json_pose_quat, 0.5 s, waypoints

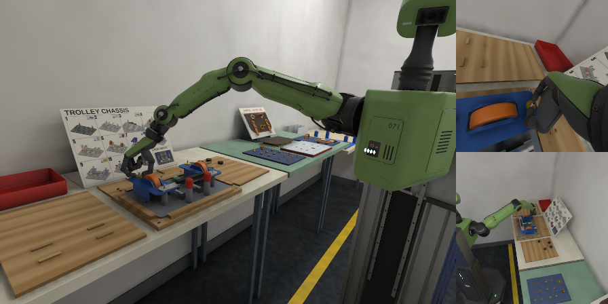R 630 -474 69, -5 15 -99, 95 -30 -9, 7, tips 18 31 107, 18 61 108, 6 44 65, -10 42 57. Base. Camera 760 341 383, -48 -84 -26, -88 48 6
{"arm": {"position": [0.630, -0.474, 0.069], "rotation": [0.075, -0.804, -0.589, -0.026], "gripper": 0.007, "thumb": [0.018, 0.031, 0.107], "index": [0.018, 0.061, 0.108], "middle": [0.006, 0.044, 0.065], "ring": [-0.010, 0.042, 0.057]}, "base": [0.000, 0.000, 0.000]}

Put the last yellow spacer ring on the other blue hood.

{"arm": {"position": [0.630, -0.474, 0.068], "rotation": [0.075, -0.803, -0.590, -0.027], "gripper": 0.018, "thumb": [0.017, 0.023, 0.107], "index": [0.017, 0.070, 0.108], "middle": [0.006, 0.044, 0.067], "ring": [-0.010, 0.041, 0.059]}}
